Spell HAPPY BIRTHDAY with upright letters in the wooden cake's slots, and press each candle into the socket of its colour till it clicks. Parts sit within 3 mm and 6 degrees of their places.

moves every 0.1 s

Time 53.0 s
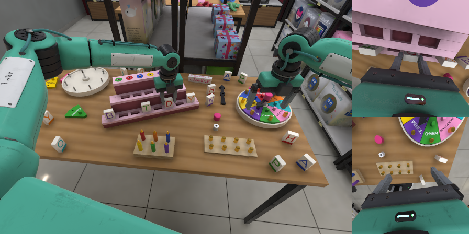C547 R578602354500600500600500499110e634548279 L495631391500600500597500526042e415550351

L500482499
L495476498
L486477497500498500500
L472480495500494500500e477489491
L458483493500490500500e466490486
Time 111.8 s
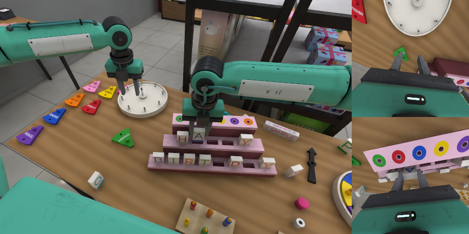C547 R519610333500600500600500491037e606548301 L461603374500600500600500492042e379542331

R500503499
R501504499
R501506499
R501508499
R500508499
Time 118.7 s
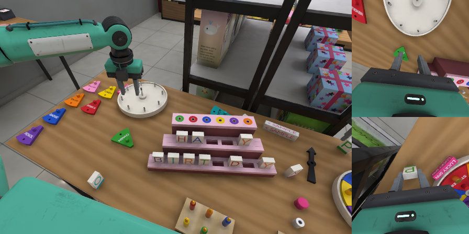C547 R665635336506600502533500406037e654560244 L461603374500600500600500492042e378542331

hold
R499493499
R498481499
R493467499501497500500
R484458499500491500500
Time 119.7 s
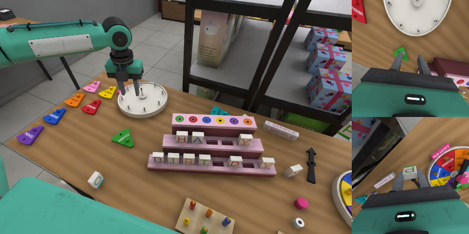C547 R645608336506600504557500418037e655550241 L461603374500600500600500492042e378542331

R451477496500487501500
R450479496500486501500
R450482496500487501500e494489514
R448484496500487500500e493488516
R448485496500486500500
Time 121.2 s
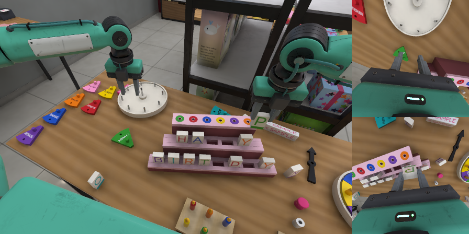C547 R560592332502600507598500480037e636539276 L461603374500600500600500492042e378542331

R456514496500489501500
R467520496500493501500e480507521
R482524497
R494526498501499500500
R500524498
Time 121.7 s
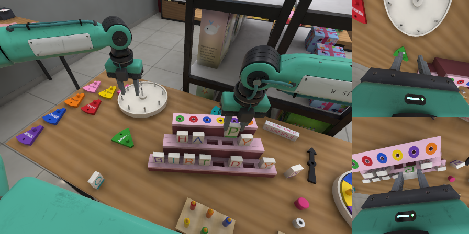C547 R545603331501600507600500491037e627543286 L461603374500600500600500492042e379542331

R501517499
R501510499
R501506499
R501504498
hold
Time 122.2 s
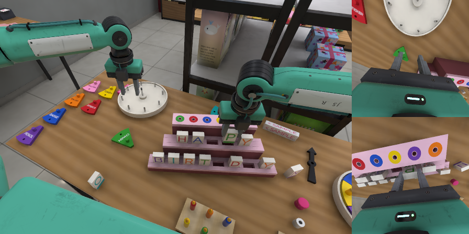C547 R545609331501600507600500492037e627547286 L461603374500600500600500492042e378542331

hold
hold
hold
hold
R501499499
R502499499
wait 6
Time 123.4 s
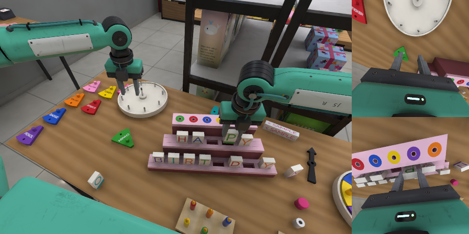C547 R545609331501600507600500492037e628547286 L461603374500600500600500492042e378542331

R500501499
R500502499
R500503498
R500505498
R500507499
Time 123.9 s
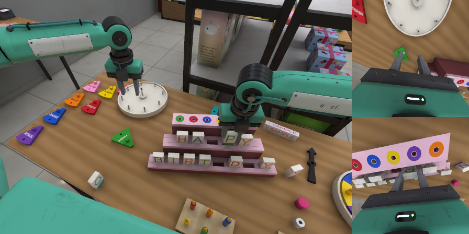C547 R545612331501600507600500492037e627548286 L461603374500600500600500492042e378542331

R501508499
R501508499
R500507499
R500503499
hold
hold
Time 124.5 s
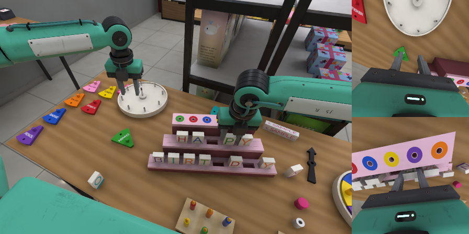C547 R545615331501600507600500491037e627550287 L461603374500600500600500492042e378542331

R501501498500500500510
R501501498500500500505
hold
hold
R500493499
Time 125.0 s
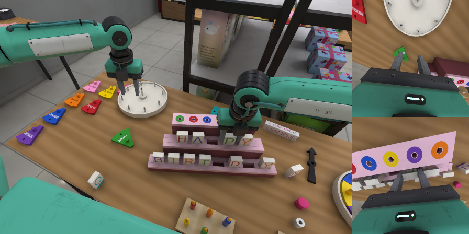C547 R545615331501600507600500491042e627550286 L461603374500600500600500492042e378542331

R500483499
R503476502
R508473507500501501500
R518474506500503501500
R532476500499505500500
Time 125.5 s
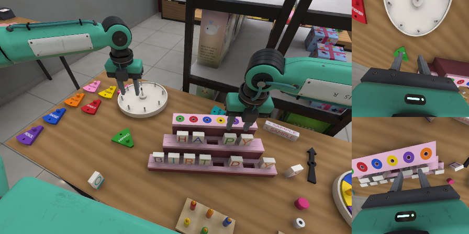C547 R551603333500600507599500489042e630545284 L461603374500600500600500492042e379542331

R542481491499507500500e526489471
R546488481499508500500
R546494474499508500500
R546499471499507500500
R545501470500507500500
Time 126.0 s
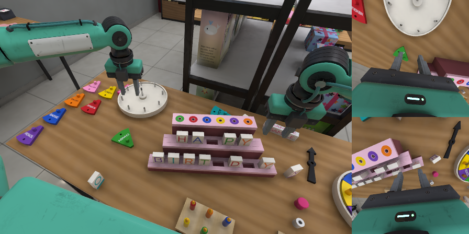C547 R575599322501600505597500475042e645543263 L461603374500600500600500492042e378542331

R544503468499508500500
R542505467499508500500e522505451
R541506466499507500500
R540506465499507500500
R540507464499508500500
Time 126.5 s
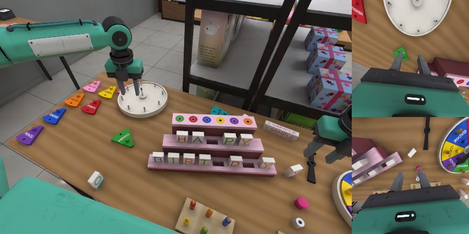C547 R595601305501600504593501463042e657547234 L461603374500600500600500492042e378542331

R540509464499508500500
R539509464499507500500
R537510463499507500500
R536510463499508500500
R536510462499508500500
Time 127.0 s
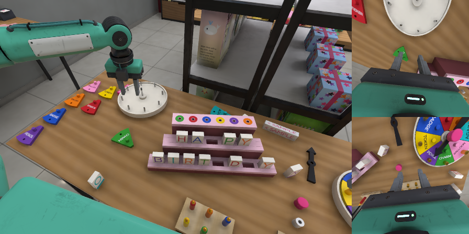C547 R617608284501600503586501448042e658553202 L461603374500600500600500492042e378542331

R536511462499508500500
R535512461499507500500
R533513461499507500500
R532513460499508500500e482508451 Le501499501
R531514460499508500500
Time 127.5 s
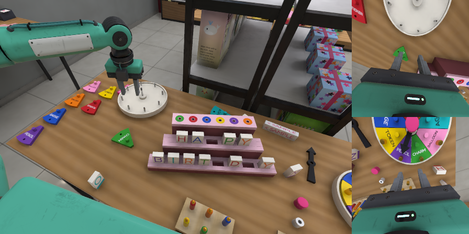C547 R636615262500600501577501436042e650557172 L461603374500600500600500492042e378542332

R530515459499507500500
R527515457499507500500
R523515457500507500500
R518516459500506500500e474504464
R511515465499504500500e479504474
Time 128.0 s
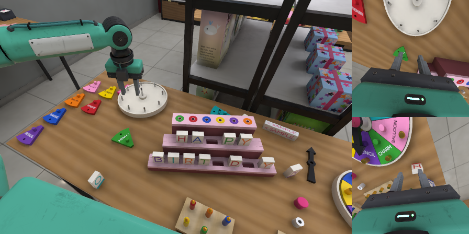C547 R648624240499600501569501428042e636559149 L461603374500600500600500492042e378542332

R503511475
R499508485
R499506493
R499504498
R499503499
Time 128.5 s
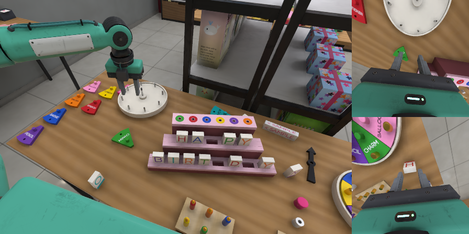C547 R648628234500600500569500427042e631559144 L461603374500600500600500492042e378542332

R499502500
hold
hold
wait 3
R498499500
hold
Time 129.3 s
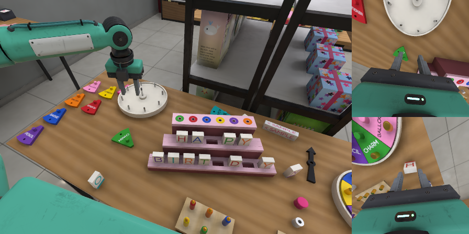C547 R648629235500600500569500427042e631559144 L461603374500600500600500492042e378542332

hold
hold
R500503500500501500512
R501507501
R501510501
R500511500
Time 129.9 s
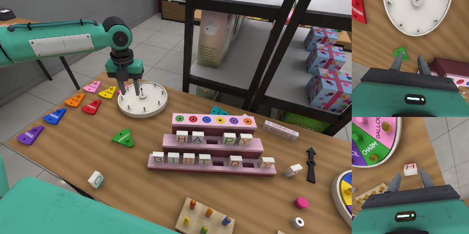C547 R648632235499600500568500427054e632559146 L461603374500600500600500492042e378542332

R499510499e502501502
R499508499e501503500
R499505499
R500501499
hold
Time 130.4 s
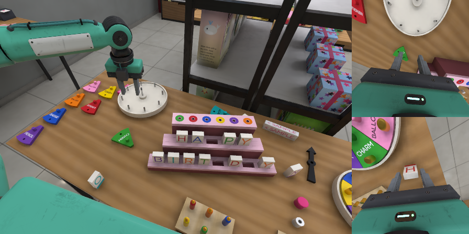C547 R648635235500600500568500427054e633559146 L461603374500600500600500492042e378542332

hold
R499499499500500499474
hold
hold
hold
hold
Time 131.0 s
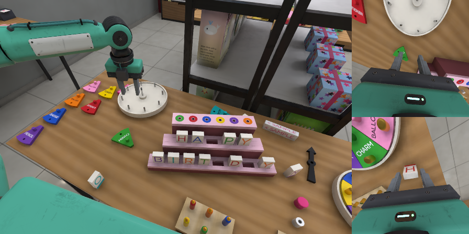C547 R648635235500600500568499427054e633559146 L461603374500600500600500492042e378542332

hold
hold
hold
R500497500
R500486500
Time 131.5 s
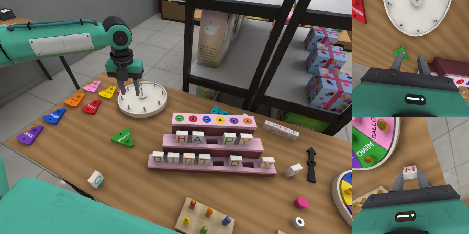C547 R649634235500600499568499427037e633559146 L461603374500600500600500492042e378542332

R499472500
R497458501500498501500e497503497
R495448503500496500500e499505499
R490446507500495500500e504502503
R483448511500494500500e510502511
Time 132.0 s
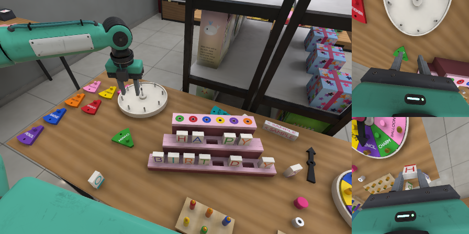C547 R646610238500600500572500431037e632560145 L461603374500600500600501492042e378542332

R477451516500493500500e516502518
R472456520500493501500
R467460524500493501500
R463465526500493500500
R460471528500493500500
